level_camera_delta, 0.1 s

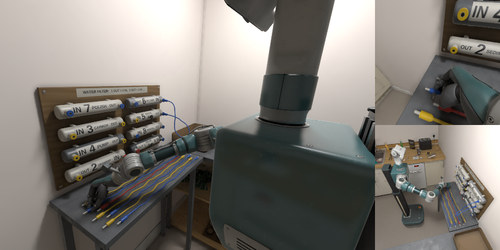R -344 491 542, -27 84 -47, -86 1 50, 3, tips 16 33 124, 16 58 126, 6 44 74, -10 40 66, -21 39 59. Base. Camera 505, 1 27 96, 100 -5 0

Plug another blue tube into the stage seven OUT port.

R500502500500500500497t501515495i503485494m501500497r500500497l500500498 B500500500
